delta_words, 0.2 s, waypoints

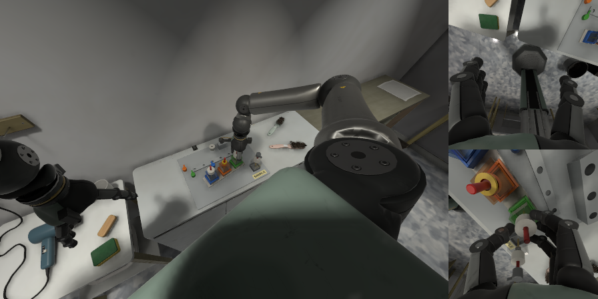R 70 684 479, -1 100 4, -5 -5 100, 35, tips 0 -23 144, 23 20 145, 0 29 147, -23 13 143. L -309 420 109, 0 100 0, 78 0 63, 126, tips 0 76 145, 23 -74 147, 0 -74 147, -23 -74 147. Base. Head -39 53. Camera 800, 0 80 60, 100 0 0

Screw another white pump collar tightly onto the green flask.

R right 1 ccw 12 open 13t500490500i500510500m500507499r500513501 L right 0 tipaway 0 B500500500
